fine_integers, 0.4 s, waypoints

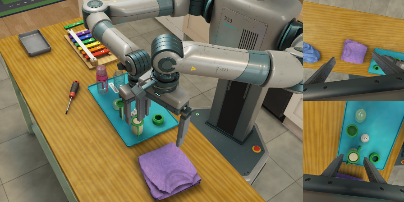R 563 -143 90, 0 0 -100, -97 26 0, 70. L 702 59 303, 0 0 -100, 0 -100 0, 128. Camera 1188 387 1002, -56 -42 -71, -63 77 4
56287,-14263,8983,19147,-24892,-9,7037,70238,5875,30332,-31404,-26,25,12800

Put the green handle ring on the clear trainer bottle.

56296,-14281,6917,19154,-24901,-20,5637,70261,5870,30311,-31410,-39,14,12800
